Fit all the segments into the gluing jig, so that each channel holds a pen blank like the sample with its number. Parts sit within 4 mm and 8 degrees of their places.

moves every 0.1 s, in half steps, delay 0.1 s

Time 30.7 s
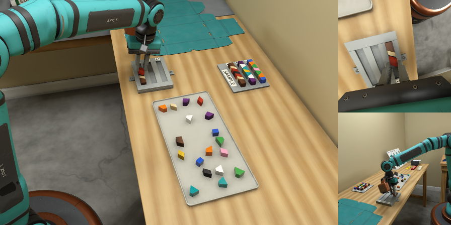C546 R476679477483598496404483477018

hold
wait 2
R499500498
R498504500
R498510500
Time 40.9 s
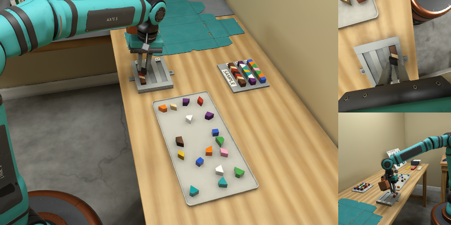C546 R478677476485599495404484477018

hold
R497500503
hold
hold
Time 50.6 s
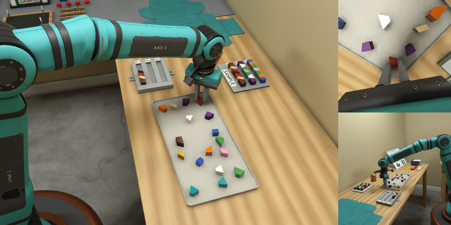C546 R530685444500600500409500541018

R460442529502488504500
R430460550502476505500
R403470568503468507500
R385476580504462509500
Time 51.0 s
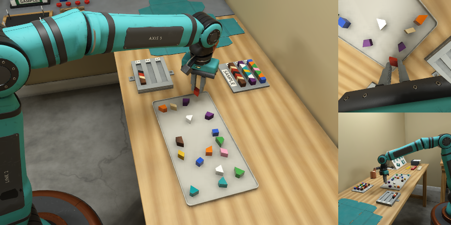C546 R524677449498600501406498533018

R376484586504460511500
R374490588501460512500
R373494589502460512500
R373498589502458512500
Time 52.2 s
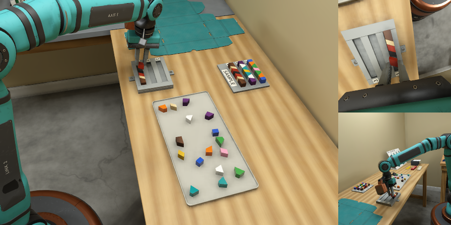C546 R475679484484599496404483478018

R499498498500500502500
hold
hold
hold
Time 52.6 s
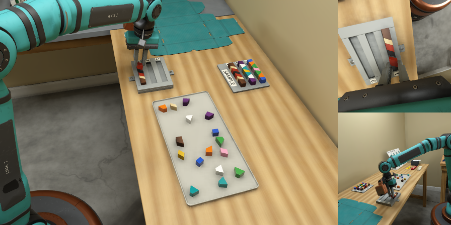C546 R474679485483598496404482477018

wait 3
R501496496
hold
hold
R500500498
R500504498500502498500
R500510498
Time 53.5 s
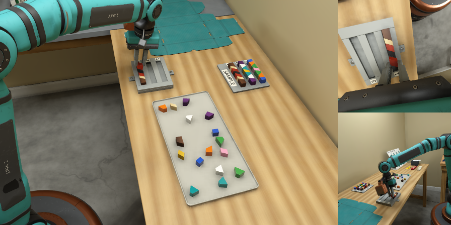C546 R474679484483598496404482477018

R500512498
R500512498
R498512498
R501510496
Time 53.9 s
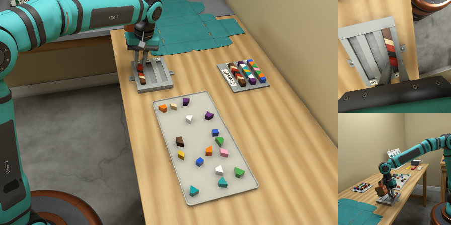C546 R475681485484599496404483478018

R503506497
R503504497501500496500
R501502496502500490500
R499504496504500482500
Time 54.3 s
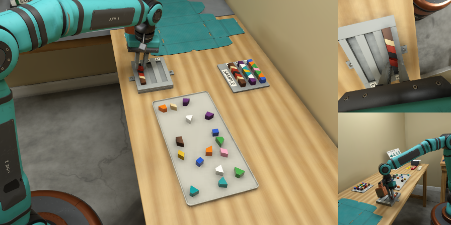C546 R475683484484599496404483478018

R499504494505500477500
R497506495507500477500
R499506496506500481500
R498504498505500489500
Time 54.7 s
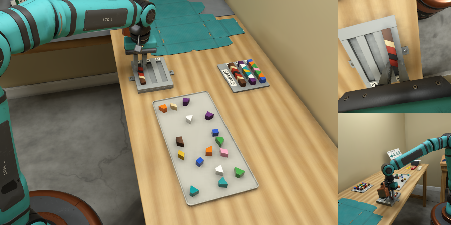C546 R475684484496600499403496478018

hold
hold
hold
R499498498500500500510
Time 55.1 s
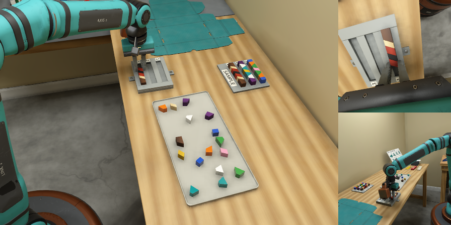C546 R475685484500600500403500478018

R499498498500500500508
hold
hold
hold
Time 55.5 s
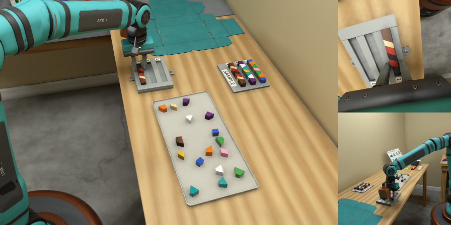C546 R475685484500600500403500478026

hold
R500476498
R501454494500500500503
R513444480
R526450459
R547464429500502500500
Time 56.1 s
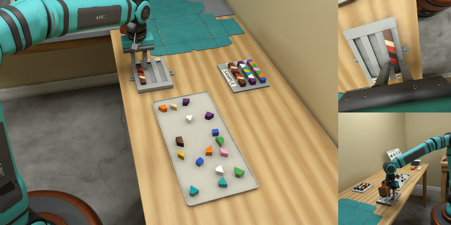C546 R475679483500600500403500478029

R563476404
R578486385500504500500
R583494375500504500500
R585500373
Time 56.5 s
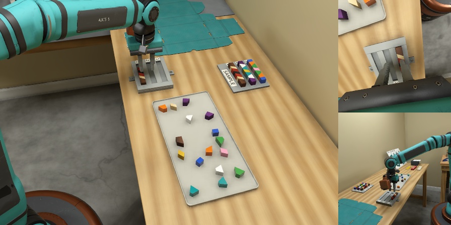C546 R486675468500600500402500479029

R585506373498504498500
R580512380498504498500
R571516392
R556526415
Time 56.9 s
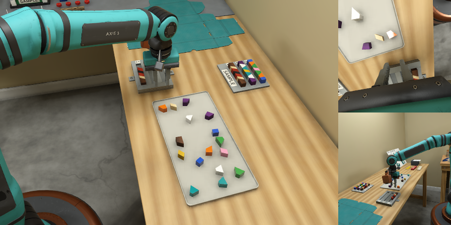C546 R498676450500600500402500481029

R540530439
R523524466
hold
R501502494500502500500
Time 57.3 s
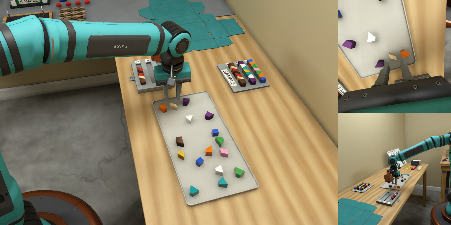C546 R506681438500600500402500481029

R498498498
hold
hold
hold
hold
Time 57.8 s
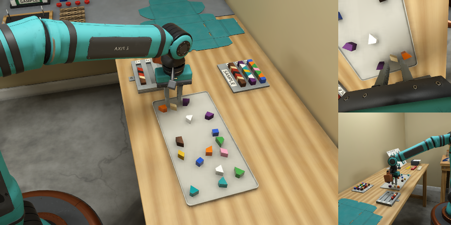C546 R506681438500600500402500482029

hold
R498498500
R498498502
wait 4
R498508498
R498520498
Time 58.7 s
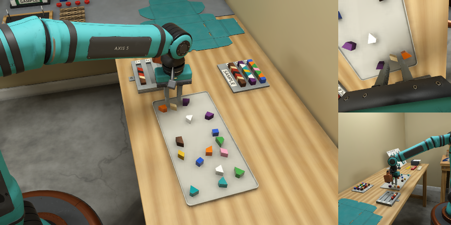C546 R506681438500600500402500482029

R498528498
R500528498
R500518498
R498510498
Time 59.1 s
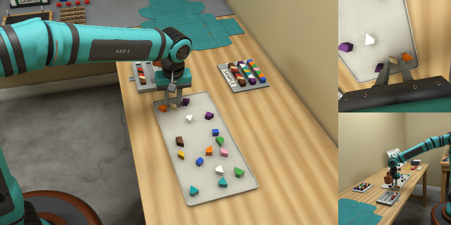C546 R506686438500600500402500482029

R498504500
R498500500
hold
R498498500500500500485
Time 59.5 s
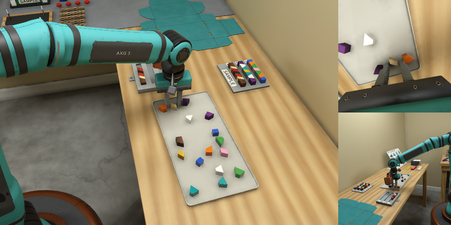C546 R506687438500600500402500482029

hold
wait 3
R500496498500500500495
hold
hold
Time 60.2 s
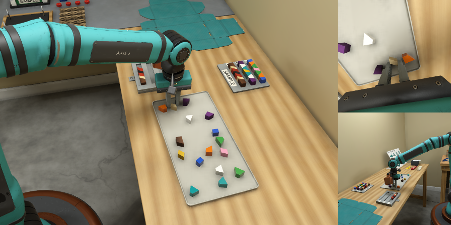C546 R506687438500600500402500482018

hold
R498470500
R496444501
R485430518
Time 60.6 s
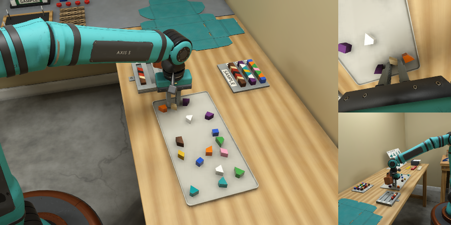C546 R506685438500600500402500482018

R470440541499498504500
R450458576499498508500
R432470606498496512500
R420480623498496512500
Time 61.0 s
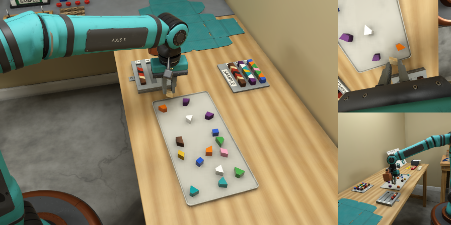C546 R501676445498600500402498482018

R414486632497496514500
R410492635497496514500
R409498637499496514500
R414504629500496512500
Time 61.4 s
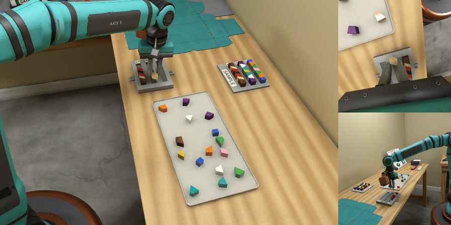C546 R486674470490599497403489479018

R422512616499496512500
R439522591500496510500
R456530566500498508500
R473524535
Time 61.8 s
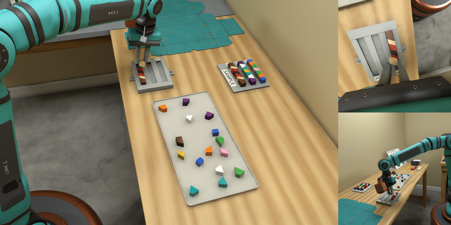C546 R475677487484599496404484477018

R488512516
hold
hold
hold
hold
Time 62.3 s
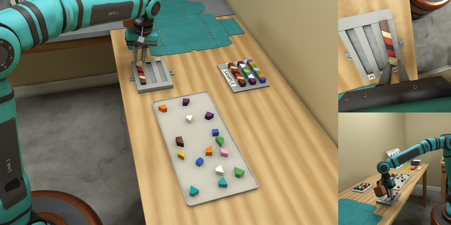C546 R473679489483599496404483477018

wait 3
R501498496
hold
hold
R501500496
R499504498500496500500
R499508498
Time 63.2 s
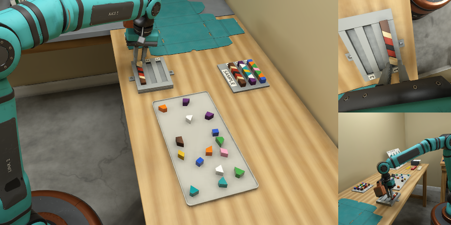C546 R474680489483599496404483477018

R499510498
R500512498
R500512498
R500510498
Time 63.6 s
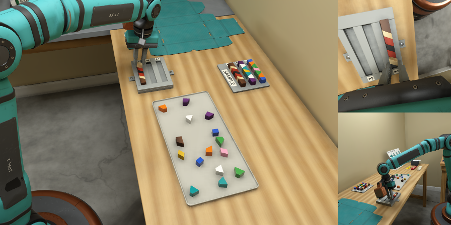C546 R474682489483599496405483476018

R502508499
R503504497501500496500
R501504496502500490500
R500504494504500483500
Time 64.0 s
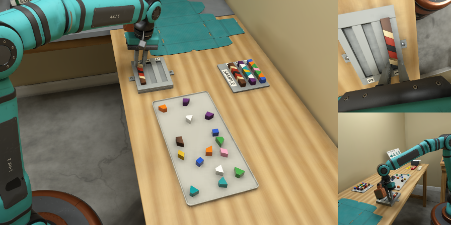C546 R474683489484599496404483476018

R498506493506500477500
R498506493506500477500
R499504496507500481500
R499502496503500486500
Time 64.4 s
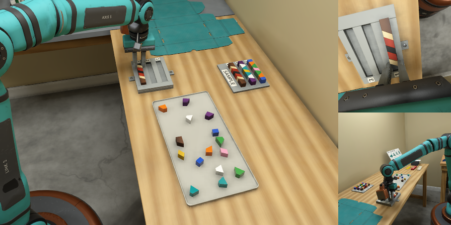C546 R474685488497600499403497475018

hold
hold
hold
R499498498500500500510
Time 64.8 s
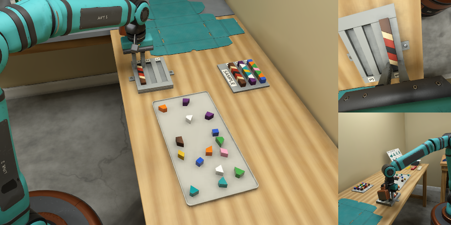C546 R474685488500600500403500475018

R499498498500500500508
hold
hold
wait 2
R500474498
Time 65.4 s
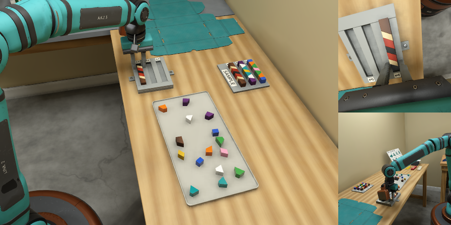C546 R473685488500600500403500475026

R501454494502500500503
R508444475
R519452451
R534468418
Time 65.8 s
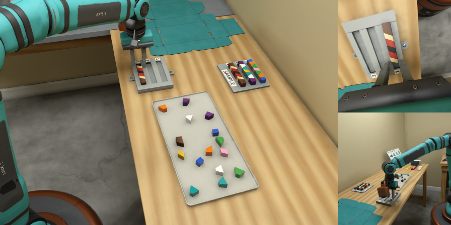C546 R474679486500600500403500475029

R547478388500502500500
R555482368
R558486356
R560490352498502500500
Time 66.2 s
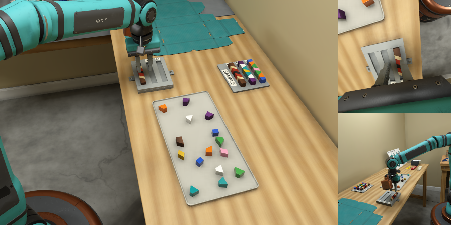C546 R482676469500600501403500476029

R562494351498502500500
R561498352
R561500352500502500500
R561504352
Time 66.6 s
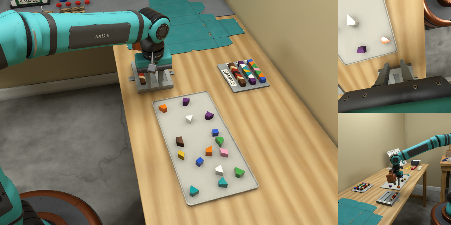C546 R493675442499600501403500477029

R560504352499504498500
R560508352
R561510354
R556516361498502500500
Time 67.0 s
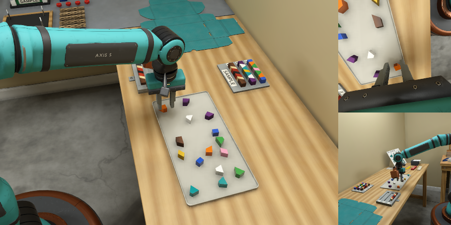C546 R503676418500600501402500478029

R553518374
R541522400
R528524428
R515520458
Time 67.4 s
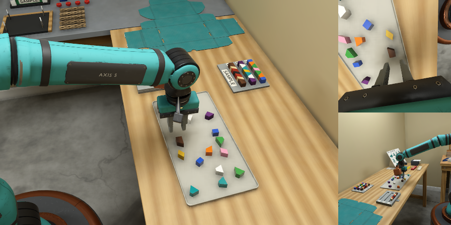C546 R510679402500600501402500479029

hold
hold
hold
hold
hold
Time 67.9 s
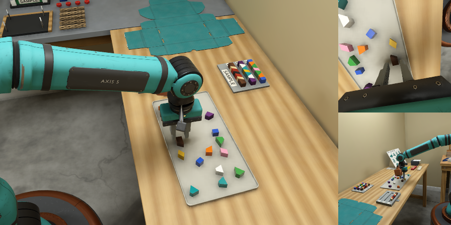C546 R511681398500600500402500479029

hold
hold
hold
R498498502
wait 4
R496508501
R495520503500498500500
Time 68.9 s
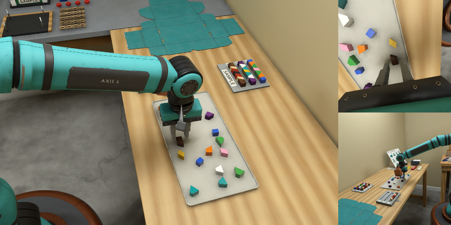C546 R511681399500600500402500479029

R495528503
R498528502
R498520500
R498510500
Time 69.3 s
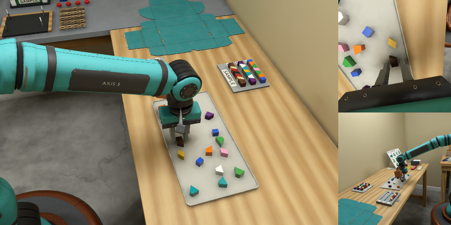C546 R511685399500600500402500478029

hold
hold
R498498500500500500485
hold
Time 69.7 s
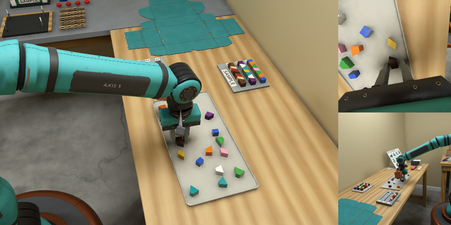C546 R511687399500600500402500478029

hold
hold
R498498500500500500495
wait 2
R498470500
R497444503
R489434520
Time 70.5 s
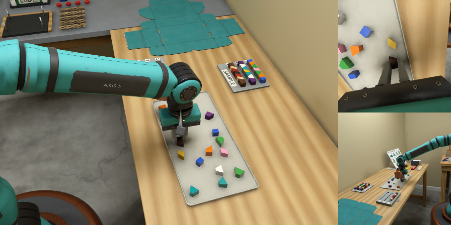C546 R511685399500600500402500478018

R479446547500500502500
R465464584499500504500
R452472614499500506500
R441480636498498508500
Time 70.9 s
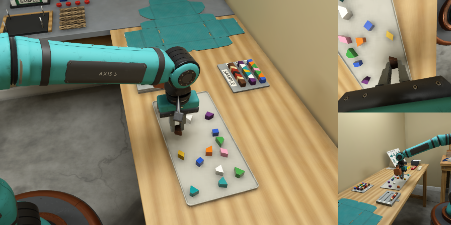C546 R508677405499600499402499478018

R437482646500498508500
R436488650500498508500
R437490652500500508500
R435494651500500508500
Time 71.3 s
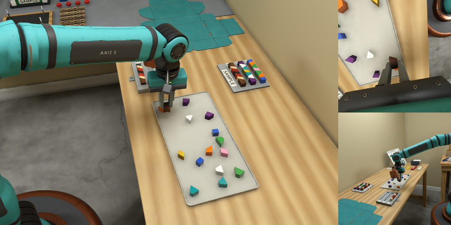C546 R499675428495600498403495478018

R437496652500500508500
R435498651500500510500
R437500652500500510500
R437504652500500510500
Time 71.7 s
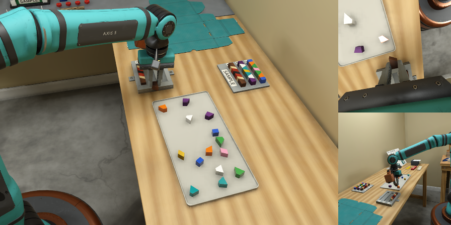C546 R488674456490599497403490478018

R437508650500498508500
R439512642500498508500
R446514629
R456520601501500506500
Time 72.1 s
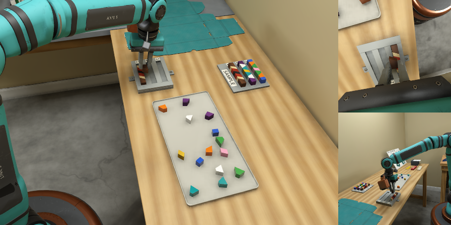C546 R479675477486599496404486477018

R469522571
R483518537
R492508517
hold
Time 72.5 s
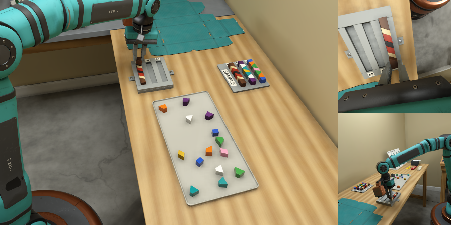C546 R473679492484599496404483477018

hold
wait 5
R503496497
R503496495
hold
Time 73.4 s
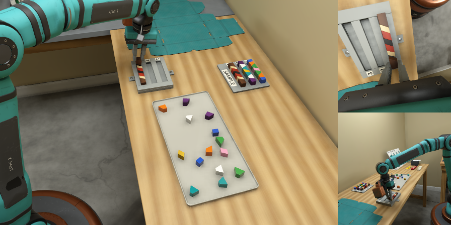C546 R473679492483599496404483477018

hold
R499498498
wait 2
R499500498
R498504500
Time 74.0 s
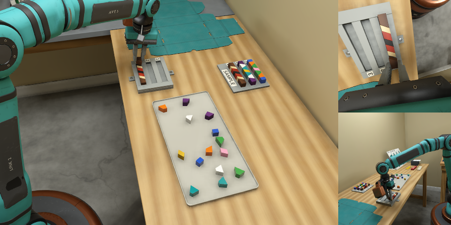C546 R473679492483599496404483477018

R498508500500502500500
R500510498
R501512496
R501512494
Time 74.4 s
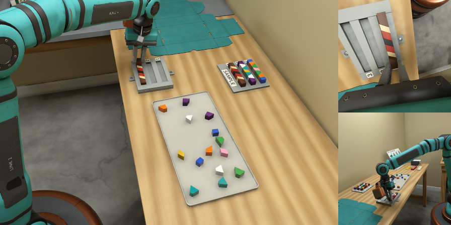C546 R473681492483599496404483478018

R501510494
R503506497
R503504497501500496500
R500504498502500490500
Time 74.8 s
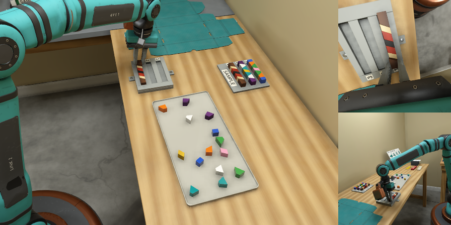C546 R473683491483599496404483478018

R498504498504500482500
R497506497505500477500
R497506497505500477500
R497506497504500480500
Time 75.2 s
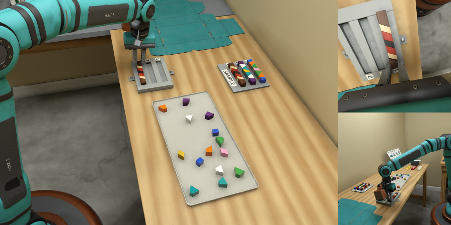C546 R473684491494600498403494478018

R498502498505500487500
hold
hold
R500498498500500500500
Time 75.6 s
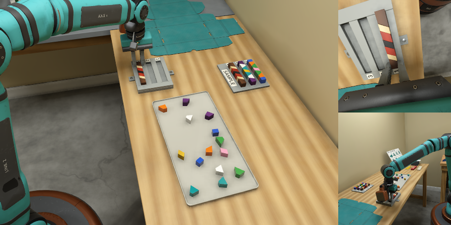C546 R473685491500600500403500478018

hold
hold
R498498498500500500510
R498498498500500500508
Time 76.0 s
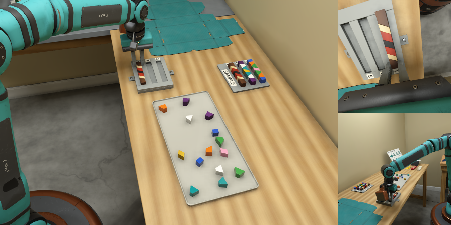C546 R473685491500600500403500478024

hold
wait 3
R500474498
R503454495500502500503
R515442481500516500500
